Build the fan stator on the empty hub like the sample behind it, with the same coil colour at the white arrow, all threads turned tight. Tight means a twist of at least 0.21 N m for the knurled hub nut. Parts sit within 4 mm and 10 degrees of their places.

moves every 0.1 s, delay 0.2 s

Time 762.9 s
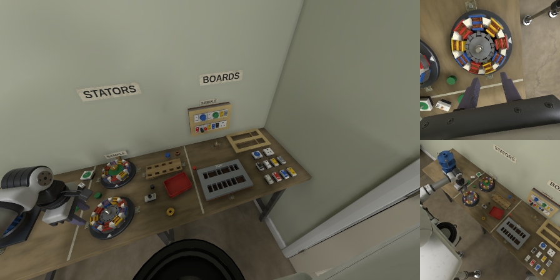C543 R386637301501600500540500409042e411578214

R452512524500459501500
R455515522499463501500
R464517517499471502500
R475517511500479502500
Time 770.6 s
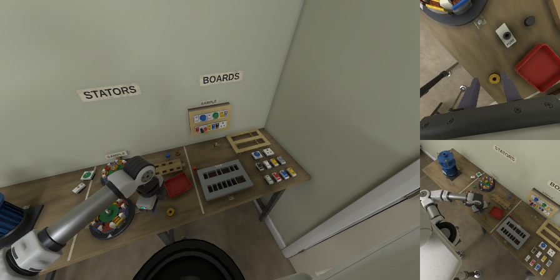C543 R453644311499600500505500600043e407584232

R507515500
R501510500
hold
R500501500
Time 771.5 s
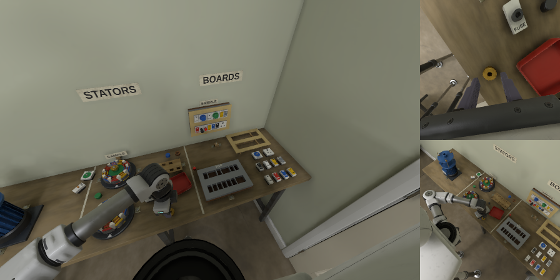C543 R460653311500600500491500600043e407591239

R500515500
R500509500
hold
hold
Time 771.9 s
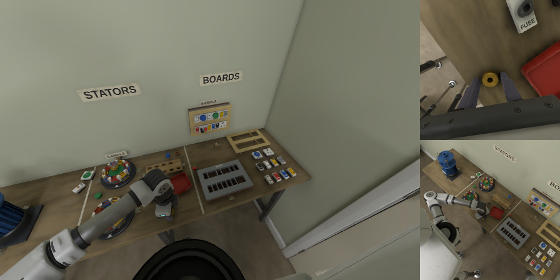C543 R460659311500600500491500600043e407593238

hold
R500500500500500500460
R500500500500500500460
R500500500500500500460
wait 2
R500500500500500500469
hold
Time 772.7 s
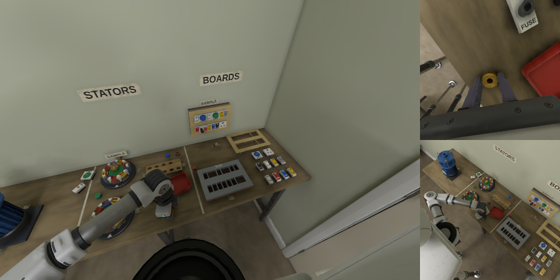C543 R460659311500600500491500600031e407593238

hold
R500497500
R500491500
R499480500e499494500
R498469500500499500500
R493464500500495500500
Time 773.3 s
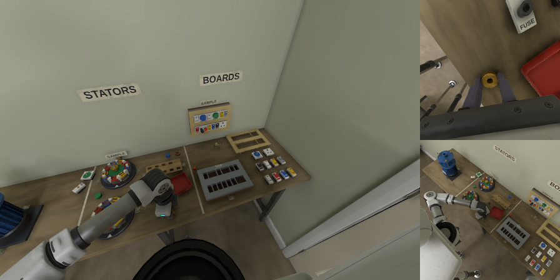C543 R460656311500600500491500600031e407592238

R484465499500490500500
R472472498500484500500
R460481497500476500500
R451489497500471500500
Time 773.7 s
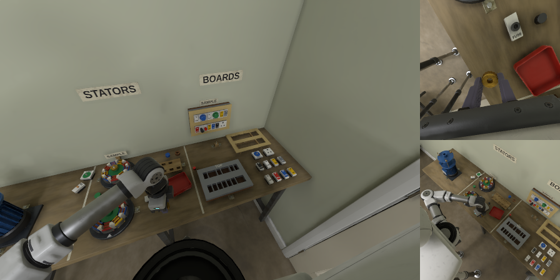C543 R456642311500600500484500599031e406586236

R447494496500469500500
R445496496500468500500e506502477
R444496496500467501500
R446497496500468501500
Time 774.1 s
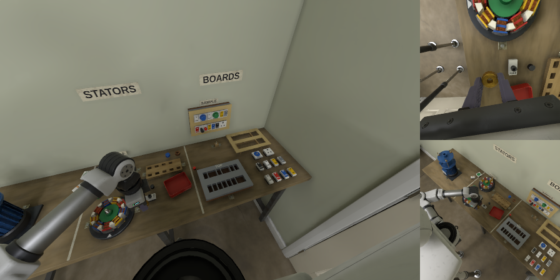C543 R436636309500600500446500584031e408582224

R448498496500469501500
R455501496500473501500
R466505497500480501500
R478508498500487500500
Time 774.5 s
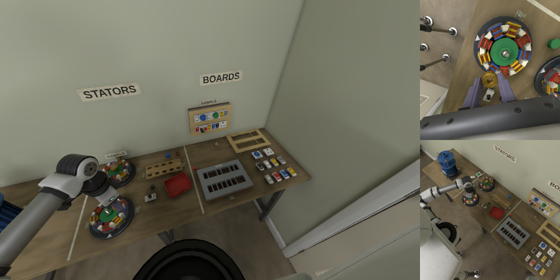C543 R410635307500600500410500544031e411582217

R489508499500493500500
R496506500
hold
hold
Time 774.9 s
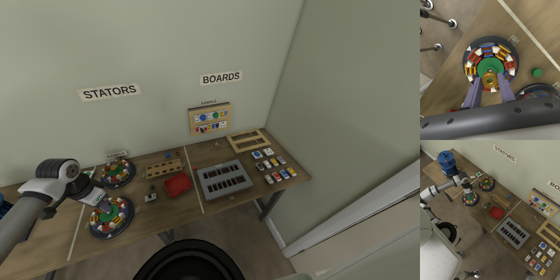C543 R402638306500600500404500528031e411583217

hold
R501503501500500501500
R501506502499500501500
R501508501
